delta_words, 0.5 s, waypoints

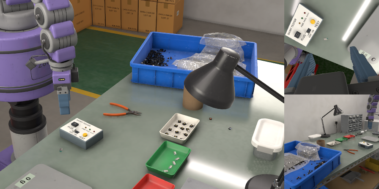R -224 598 988, 0 100 0, 15 0 -99, 71. Base. Camera 798, 1 49 87, 100 -2 0

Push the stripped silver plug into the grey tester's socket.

R left 16 down 44 away 6 ccw 34 close 37
